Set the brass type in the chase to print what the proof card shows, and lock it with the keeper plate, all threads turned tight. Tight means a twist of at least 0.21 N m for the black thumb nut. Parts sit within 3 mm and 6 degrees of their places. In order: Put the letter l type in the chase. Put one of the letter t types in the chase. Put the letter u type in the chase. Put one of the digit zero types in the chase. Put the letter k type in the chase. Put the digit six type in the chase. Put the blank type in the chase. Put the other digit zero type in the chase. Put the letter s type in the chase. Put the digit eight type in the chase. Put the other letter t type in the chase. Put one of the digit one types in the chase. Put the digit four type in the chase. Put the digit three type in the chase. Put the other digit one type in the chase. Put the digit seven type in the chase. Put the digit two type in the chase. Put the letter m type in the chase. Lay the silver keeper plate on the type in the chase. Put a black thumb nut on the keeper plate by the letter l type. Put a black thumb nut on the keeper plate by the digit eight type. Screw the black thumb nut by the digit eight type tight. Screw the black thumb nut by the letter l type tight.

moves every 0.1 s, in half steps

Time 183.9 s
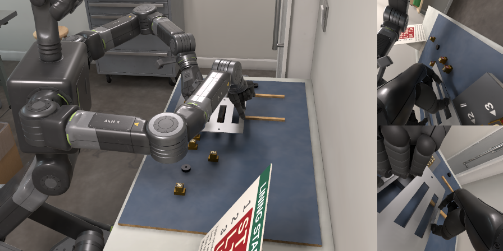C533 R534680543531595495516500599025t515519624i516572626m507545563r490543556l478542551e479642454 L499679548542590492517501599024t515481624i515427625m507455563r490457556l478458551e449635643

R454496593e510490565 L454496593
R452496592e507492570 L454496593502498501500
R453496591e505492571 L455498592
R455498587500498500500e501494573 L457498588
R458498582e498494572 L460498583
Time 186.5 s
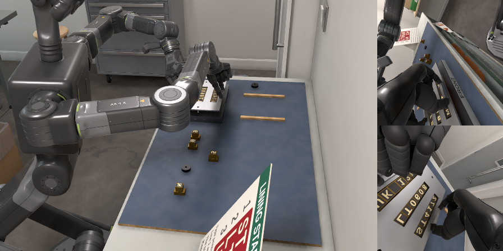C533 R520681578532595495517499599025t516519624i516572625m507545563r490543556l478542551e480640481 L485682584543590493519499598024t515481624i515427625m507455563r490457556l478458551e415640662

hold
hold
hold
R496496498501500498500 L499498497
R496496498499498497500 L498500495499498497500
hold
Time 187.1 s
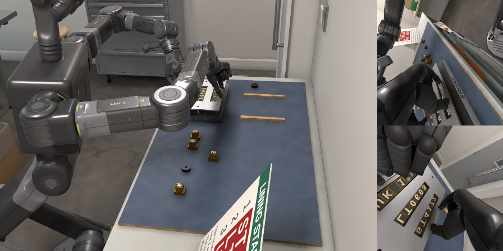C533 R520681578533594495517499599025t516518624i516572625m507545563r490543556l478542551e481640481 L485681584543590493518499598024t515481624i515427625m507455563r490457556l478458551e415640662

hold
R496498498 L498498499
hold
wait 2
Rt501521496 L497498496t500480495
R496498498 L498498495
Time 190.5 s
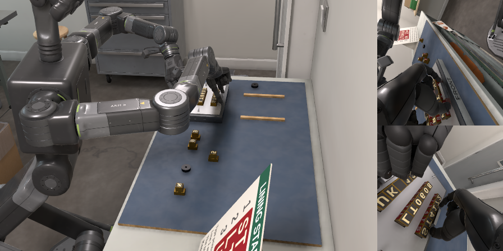C533 R520685578533594495516500599037t515511624i515582626m507543569r490542560l478540554e480643481 L485686584544590492518500598039t515491624i515417625m507456568r490459560l478459554e415641662

Rr499500503l500500503 Lm500500505r500500504l500500503
Rm500500503r500500502l500500502 L496500498t501498500i501500500m500501504r500500504l501501504
R496492498r500500502l500500502 L494494499t501493500i501505500r500500502l501501503
R494484499 L491488500t501486499i501513499m500500498r500500499l501500500
R488470500r500500502 L487474500t501480498i501519498m500500497r500500497l501500497
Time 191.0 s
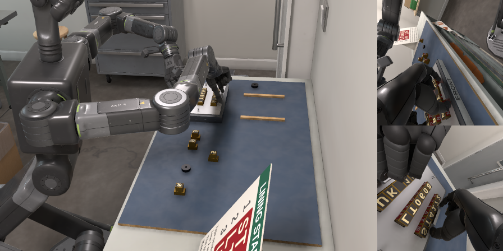C533 R519684578533594495516500599037t515511624i515582626m507544574r490541565l478539559e481642481 L484685584544590493518500598032t515485624i516420625m507457573r490459565l479461559e414641662

R482456499r500499501e499470502 L479458500t499504500i499498500m500500501r500500501l500500501
R482458499 L479458500r500500502l500500502
R492476498 Lr500500502l500500502
L496494498t500505500r500500501
hold
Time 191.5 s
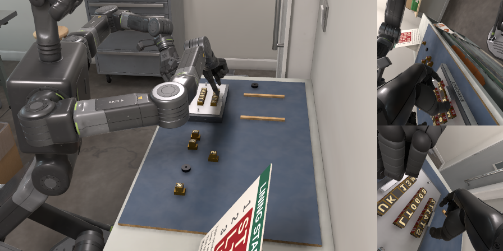C533 R517677578533594495516500599037t515511624i515582626m507544574r490540566l478539559e480637481 L481678584544590493518499598036t515488624i515418625m507457574r490459566l479461559e411640663

hold
R496498498
hold
L497496496
R497498496
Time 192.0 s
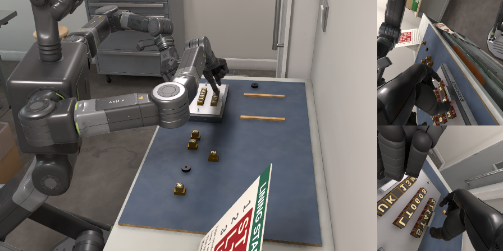C533 R517677578533594495516500599037t515511624i515582626m507544574r490540566l478539559e480637481 L481678584544590493518500598036t515488624i515418625m507457574r490459566l479461559e411640663

hold
L499498497
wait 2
Lt500503501i501496501m499500504
Lt500510501i503488501m499497520
Lt500516501i505484501m498477542
Lt501518499i508481498m500445545
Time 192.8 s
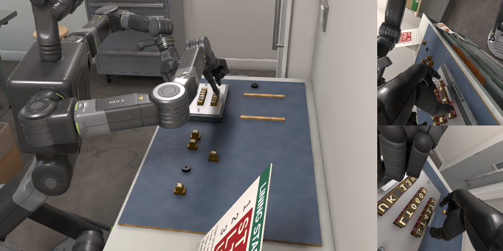C533 R517678578533594495516500599037t515511624i515582626m507544574r490540566l478539559e480637481 L481678584544590493518500598052t515498625i517407626m505454596r490459566l479461559e412640663

Lt500514498i506488498m501447530
Lt500508498i504493498m502463509
Lm501482500
hold
Lm500494500
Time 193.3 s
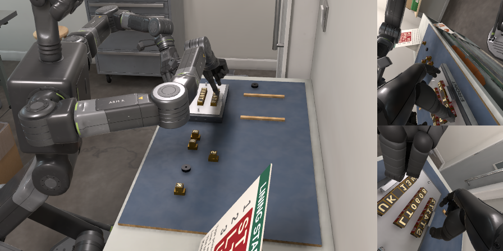C533 R517678578533594495516500599037t515511624i515582626m507544574r490540566l478539559e480637481 L481678584544590493518500598096t515512623i524394624m506396625r490459566l479461559e412640663

Rt500499500i500501500m499500502
Rt500494501i502508501m499501514
Rt500486500i505516500m498513534
Rt500480499i506517500m499544547
Rt501483498i506515498m501554536
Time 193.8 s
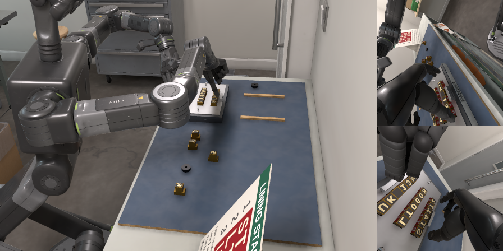C533 R517678578533594495516500599063t515498625i519597626m505556609r490540566l478539559e480637481 L481678584544590493518500598096t515512623i524394624m506394625r490459566l479461559e412640663

Ri504509498m502549517
Rm502524502
Rm500512500
Ri501499501m500501500 Li500502501m500501500
R496496486t500505501i501493501m500493500 Lt500494501i500510501m500506500
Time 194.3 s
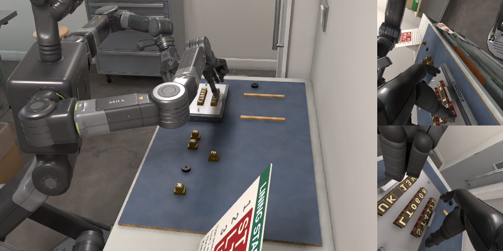C533 R517678578533594495516500599096t515488623i523605625m506605626r490540566l478539559e480637481 L481678584544590493518500598096t515512623i524394624m506394625r490459566l479461559e412640663

R495496468501500503500t500511501i500488501m500489500 Lt500489501i500516501m500512500
R492496434502500505500t499513501i500487500m500489500 Lt500489501m500512500
R489498403501498507500t499513500i500489500m500488500 Lt500487500i500511500m500512500
R490498381501498507500t500511500i500489500m500488500e495506388 Lt500488500i500511500m500512500
R488498371501500507500t500512500i500488500m500488500e486504383 Lt500488500i500513500m500512500
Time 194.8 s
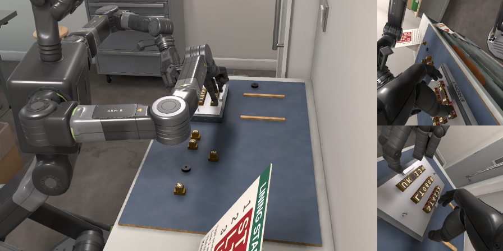C533 R515677559529596496515499599067t515505624i524587626m506587626r490540566l478539559e481639462 L481678584544590492518500598067t515495624i524414625m506411625r490459566l479461559e412640663

R485498369501500510500t500512500i500489500m500488500e476508380 Lt500487500i500512500m500512500
R485498369501498510500t500511500i500490500m500493500e467512384 Lt500489500i500505500m500512500
R487498370500498509500t500508500i500495500m500495500e458512389 Lt500491500i500504500m500505500
R487498365500498509500t500502500i500497500m500497500e449510393 Lt500498500m500504500
R487498365500498512500t500498500m500499500e442510398 Lt500502500i500501500m500501500
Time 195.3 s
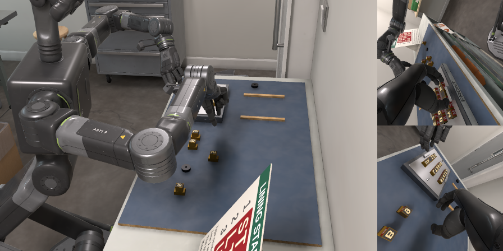C533 R511678525522598497515499599041t515519625i524574626m506575626r490540566l478539559e471642431 L481678584544590493518500598040t515481624i524426625m506425625r490459566l479461559e411640663

R487496368500498512500t500503499i500497499m500497499e437508407 Lt500498499i500503499m500504499r500500499
R487498368500500509500t500502500i500499500m500499500 L510498494501496503500t500498500i500501500m500501500r500501500
R486498367500500509500t500504500i500498500m500498500 L528498490501490507500t500496500i500502500m500502500
R487498368501498510500t500507499i500497500m500496499r500501498l500500498 L556496485502482513500t501493499i500503500m500503499r500500498l500500498e564486482
R487500368500498512500t500499500i500501500m500501500r500501500l500500501 L585496478501472519500t500500501i500499500m500499500r500499500l500500501e589480471
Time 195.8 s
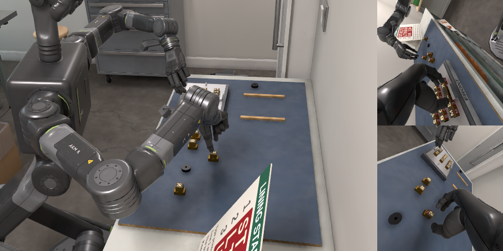C533 R507677494515599498514499599036t515521624i524572625m506573625r490540566l478539559e452644408 L485678583541591495513500599036t515479624i524428625m506427625r490460566l479461559e419639661

R490500367500498509500t500498500m500501500r500500501 L606496473501464523500t500502500m500499500l500500501e605478457
R488498366500498509500 L616496472499460527500m500498501r500500501e610476444
R487498368501500510500 L618496471497460526500
R487498370501500510500 L617496473496460525500
R485498373500498509500 L615498473494460524500
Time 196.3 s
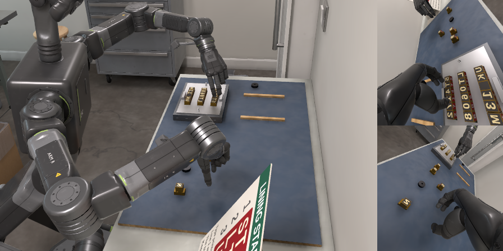C533 R504678455506600500513499599038t515520624i524573625m506573625r490540566l478539560e434644397 L517678575515599504476499597038t515480624i524427625m506427626r490460566l479461560e446634646

R487498381500498509500 L610496478490462522500e577492426
R490510401498500508500 L592508482490468518500
R493526430499500506500 L563522489494478511500
R493526462 L534524496497488505500
L513510500
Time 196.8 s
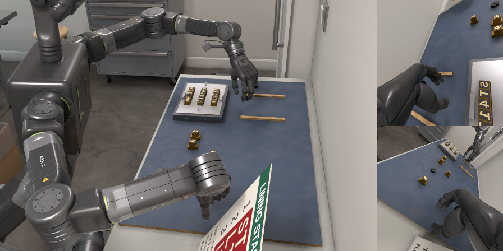C533 R501682432500600501512499599038t515520624i524573625m506573625r490540566l478539560e427645394 L537682570499600501454499589038t515480624i524427625m506427626r490460566l479461560e461635631

R497500501 L501500503498498499500
hold
hold
hold
hold
R500496504 L498500504
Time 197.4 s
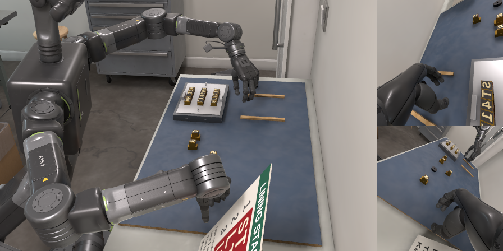C533 R501683432500600500512500599038t515520624i524573625m506573625r490540566l478539560e427645394 L537682570500600500453500588038t515480624i524427625m506427626r490460566l479461560e461635630

R502496505
L500498504
hold
hold
hold
B500506497
